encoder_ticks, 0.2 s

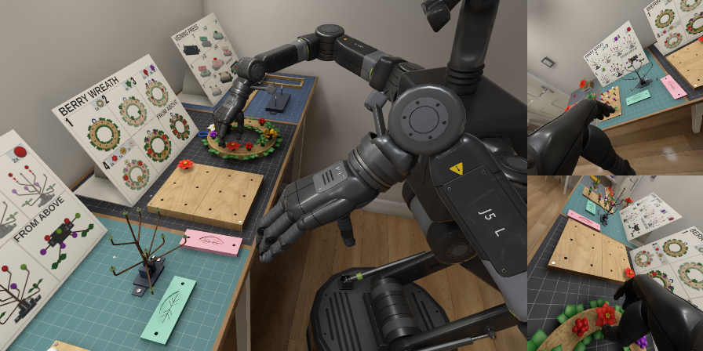R joints 110 63 -107 98 104 -47 -15, 539 -266 66, 0 0 -100, 70 71 0, 31, tips 15 15 124, 15 78 126, 6 44 74, -10 40 66, -21 39 59. L joints 101 77 -50 122 88 -100 42, 401 337 271, 0 0 -100, -100 0 0, 96, tips 15 12 123, 21 -106 124, 4 -106 125, -13 -107 122, -28 -104 102. Torso joints 195. Base. Camera 480 663 633, -4 -80 -61, -100 4 2
3303,2760,830,3165,3227,1517,1877,31,15,15,124,15,78,126,6,44,74,-10,40,66,-21,39,59,3201,2920,1484,3437,3044,909,2532,96,15,12,123,21,-106,124,4,-106,125,-13,-107,122,-28,-104,102,195,0,0,2048

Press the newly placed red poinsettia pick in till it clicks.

3311,2723,814,3139,3235,1528,1885,31,15,15,124,15,79,126,6,44,74,-10,40,66,-21,39,59,3200,2921,1483,3438,3043,911,2532,96,15,12,123,21,-106,124,4,-106,125,-13,-107,122,-28,-104,102,196,0,0,2048
